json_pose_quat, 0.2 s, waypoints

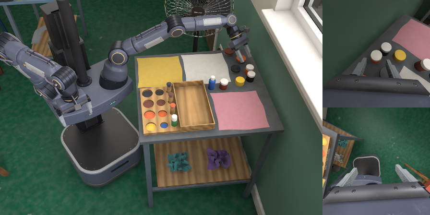R 396 -203 216, 0 0 -100, 0 -100 0, 110. L 476 766 88, 69 5 -72, 7 -100 0, 55. Base. Camera 1276 -413 1238, -52 39 -76, 60 80 -1
{"right": {"position": [0.396, -0.203, 0.216], "rotation": [0.000, 1.000, 0.000, -0.001], "gripper": 0.110}, "left": {"position": [0.476, 0.766, 0.088], "rotation": [0.013, -0.926, -0.031, -0.375], "gripper": 0.055}, "base": [0.000, 0.000, 0.000]}

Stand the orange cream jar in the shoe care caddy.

{"right": {"position": [0.396, -0.203, 0.217]}, "left": {"position": [0.481, 0.766, 0.081]}}
